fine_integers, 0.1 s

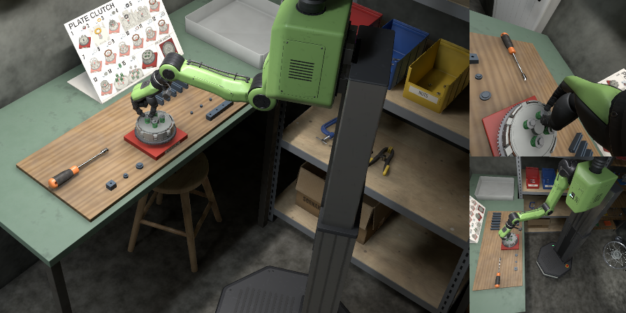R 542 -182 973, -5 -11 -99, 99 8 -6, 4, tips 15 33 124, 16 60 125, 6 44 70, -10 41 61. Base. Camera -66 1321 2317, 15 -71 -69, -97 -24 4
54245,-18184,97328,21014,22843,-1785,370,1469,3315,12410,1560,5965,12528,597,4406,6967,-993,4133,6140,0,0,0

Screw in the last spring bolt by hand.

54268,-18191,97254,21013,22852,-1781,1029,1169,2905,12411,1860,6384,12530,597,4406,7272,-993,4133,6445,0,0,-1
